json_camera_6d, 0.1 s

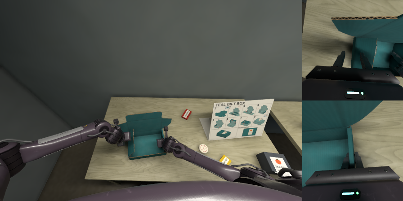R 86 290 846, -7 21 97, 99 -10 9, 14. L -168 253 748, 5 41 91, 98 -17 2, 47. Base. Camera 860, 0 -64 -77
{"right": {"position": [0.086, 0.290, 0.846], "rotation": [-0.116, -0.972, 0.204, 0.991, -0.098, 0.094], "gripper": 0.014}, "left": {"position": [-0.168, 0.253, 0.748], "rotation": [-0.166, -0.894, 0.415, 0.985, -0.172, 0.025], "gripper": 0.047}, "base": [0.000, 0.000, 0.000]}

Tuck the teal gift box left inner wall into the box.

{"right": {"position": [0.087, 0.294, 0.849], "rotation": [-0.117, -0.973, 0.197, 0.991, -0.100, 0.091], "gripper": 0.014}, "left": {"position": [-0.154, 0.260, 0.762], "rotation": [-0.184, -0.890, 0.418, 0.976, -0.216, -0.029], "gripper": 0.047}, "base": [0.000, 0.000, 0.000]}
